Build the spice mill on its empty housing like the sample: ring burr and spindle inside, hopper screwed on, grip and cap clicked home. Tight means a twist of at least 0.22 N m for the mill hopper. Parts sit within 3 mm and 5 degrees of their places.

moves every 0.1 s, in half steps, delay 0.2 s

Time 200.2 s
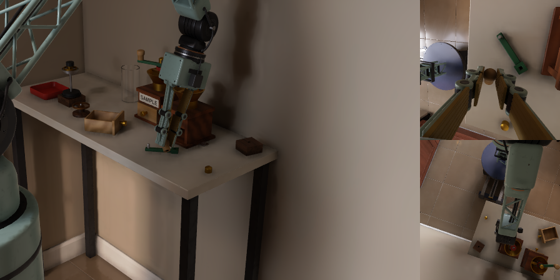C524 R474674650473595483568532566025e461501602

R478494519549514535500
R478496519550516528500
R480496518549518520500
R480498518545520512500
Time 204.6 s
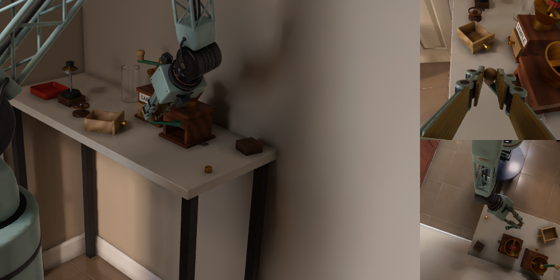C524 R464655665466569564587497550025e468485580

R509394535505532496500
R513402547505532498500
R517422567504532500500
R522446587505532502500
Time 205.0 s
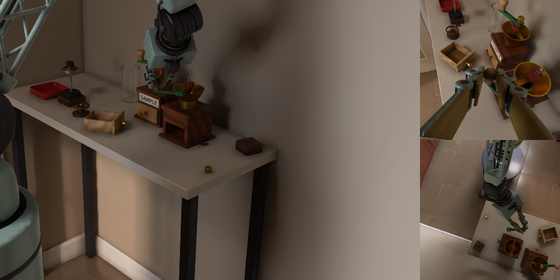C524 R466633672483568571596494529025e451469570

R526472600506530504500
R525490603506528504500
R522500587504524505500
R517504567503518503500
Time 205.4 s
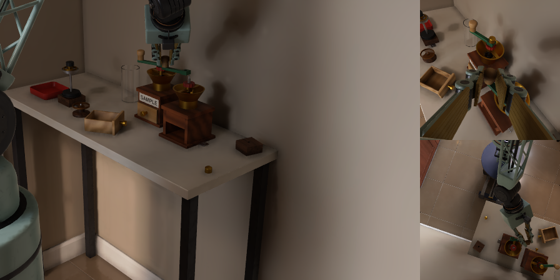C524 R471625689494567574599497511025e444467572

R510508537505512502500
R506514517
R502514504
R500512500
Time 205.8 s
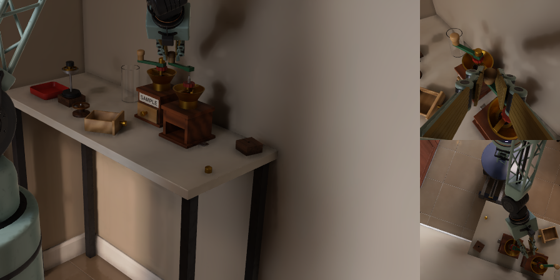C524 R474627701501566575600499499025e443472580

hold
hold
R500500500
hold
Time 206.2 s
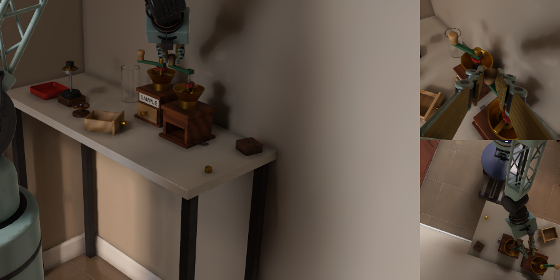C524 R474628701501565576600499499025e443473581

R500502500
R501510502
R501520502497500499500
R501524502
R500522500
